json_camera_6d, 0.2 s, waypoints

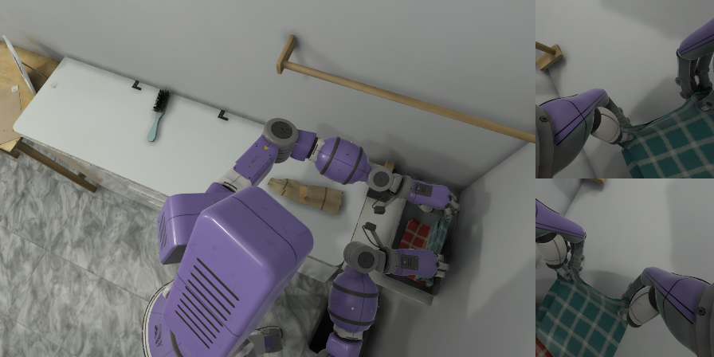R 439 221 910, 68 25 68, 72 -7 -69, 0, tips 15 41 122, 21 56 125, 4 56 124, -12 53 121. L 492 103 943, 67 53 52, -66 10 75, 0, tips 15 -38 126, 23 -51 126, 5 -51 126, -13 -47 121. Base. Camera 1965, -8 -36 -93
{"right": {"position": [0.439, 0.221, 0.910], "rotation": [0.128, -0.965, 0.229, 0.717, -0.070, -0.693], "gripper": 0.000, "thumb": [0.015, 0.041, 0.122], "index": [0.021, 0.056, 0.125], "middle": [0.004, 0.056, 0.124], "ring": [-0.012, 0.053, 0.121]}, "left": {"position": [0.492, 0.103, 0.943], "rotation": [-0.344, 0.842, -0.416, -0.658, 0.100, 0.746], "gripper": 0.000, "thumb": [0.015, -0.038, 0.126], "index": [0.023, -0.051, 0.126], "middle": [0.005, -0.051, 0.126], "ring": [-0.013, -0.047, 0.121]}, "base": [0.000, 0.000, 0.000]}

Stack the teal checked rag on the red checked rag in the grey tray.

{"right": {"position": [0.432, 0.221, 0.919], "rotation": [0.129, -0.965, 0.229, 0.723, -0.067, -0.688], "gripper": 0.000, "thumb": [0.016, 0.049, 0.120], "index": [0.020, 0.049, 0.122], "middle": [0.004, 0.054, 0.123], "ring": [-0.012, 0.053, 0.121]}, "left": {"position": [0.485, 0.103, 0.952], "rotation": [-0.343, 0.841, -0.418, -0.665, 0.097, 0.741], "gripper": 0.000, "thumb": [0.016, -0.058, 0.119], "index": [0.019, -0.039, 0.121], "middle": [0.005, -0.045, 0.123], "ring": [-0.013, -0.047, 0.121]}, "base": [0.000, 0.000, 0.000]}
